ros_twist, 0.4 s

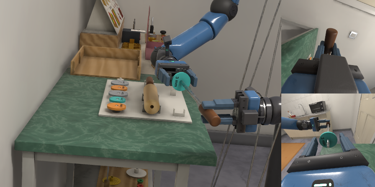R 468 37 161, 30 95 -8, 95 -30 0, 72. L 537 254 141, 90 -43 -8, 12 5 99, 27. Base. Camera 1241 1092 476, -50 -82 -27, -86 50 9

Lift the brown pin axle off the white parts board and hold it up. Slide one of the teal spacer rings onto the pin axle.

right_twist: {linear: {x: -0.030, y: -0.107, z: 0.005}, angular: {x: -0.10, y: 0.06, z: -0.01}}
right_gripper: {position: 0.069}
left_twist: {linear: {x: 0.000, y: 0.000, z: 0.000}, angular: {x: 0.00, y: 0.00, z: 0.00}}
left_gripper: {position: 0.000}
cmd_vel: {linear: {x: 0.000, y: 0.000}, angular: {z: 0.000}}
